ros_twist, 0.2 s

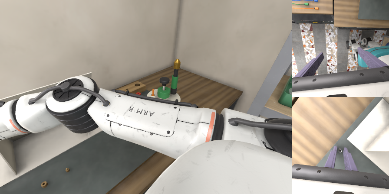R 568 99 33, 16 7 -98, 39 -92 0, 24. L 230 340 371, 0 0 -100, 0 -100 0, 128. Base. Head -51 35. Camera 125 -69 504, 51 -64 -57, -78 -62 0

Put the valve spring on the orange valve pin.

right_twist: {linear: {x: 0.000, y: -0.001, z: -0.002}, angular: {x: 0.00, y: 0.00, z: 0.00}}
right_gripper: {position: 0.022}
left_twist: {linear: {x: 0.000, y: 0.000, z: 0.000}, angular: {x: 0.00, y: 0.00, z: 0.00}}
left_gripper: {position: 0.128}
cmd_vel: {linear: {x: 0.000, y: 0.000}, angular: {z: 0.00}}
head: {pan: 0.00, tilt: 0.00}
